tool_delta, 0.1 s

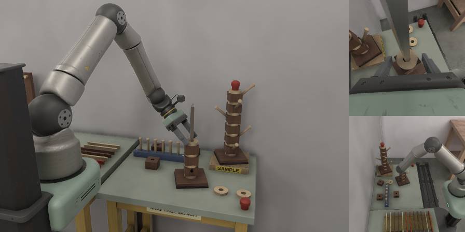R 65 481 1140, 62 72 -31, -45 0 -89, 73. Base. Camera 1391, 0 32 95, 100 -1 0

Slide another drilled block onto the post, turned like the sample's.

R488500474500500500500 B500500500
